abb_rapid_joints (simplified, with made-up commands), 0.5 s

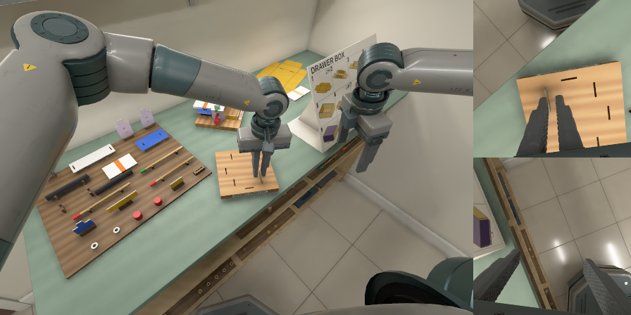R joints 110 72 -112 129 -93 94 -29, 444 -435 124, -2 -21 -98, -100 9 0, 100. L joints 101 -9 -110 90 -79 69 -91, 490 -182 59, 0 0 -100, 12 99 0, 13. Torso joints 654. Base. Camera 130 -23 576, 63 -16 -76, -24 -97 0
T_ROB_R: MoveAbsJ [110.5,71.6,-112.4,128.6,-93.0,94.2,-29.2], v10, fine, tool0;
T_ROB_R: g_MoveTo 100.0;
T_ROB_L: MoveAbsJ [100.5,-9.3,-109.6,90.0,-79.3,68.7,-91.1], v10, fine, tool0;
T_ROB_L: g_MoveTo 12.8;
Set_torso [653.9];
Set_base [0.0,0.0,0.0];

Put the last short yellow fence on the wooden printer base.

T_ROB_R: MoveAbsJ [110.4,71.6,-112.4,128.6,-93.0,94.2,-29.3], v10, fine, tool0;
T_ROB_L: MoveAbsJ [103.2,8.1,-109.4,104.7,-81.6,69.5,-120.5], v300, fine, tool0;
T_ROB_L: g_MoveTo 18.8;
